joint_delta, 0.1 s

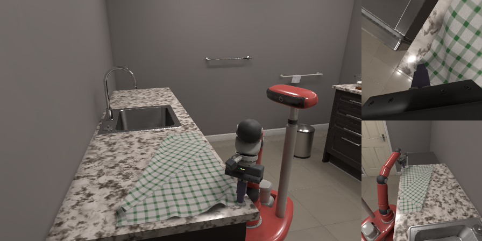R joints -17 12 -3 56 -2 100 11, 518 111 925, 21 1 -98, 4 -100 0, 0. Torso joints 183. Camera 1134 317 1415, -77 -54 -33, -57 82 -3

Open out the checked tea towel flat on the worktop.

R492502505497500501512500
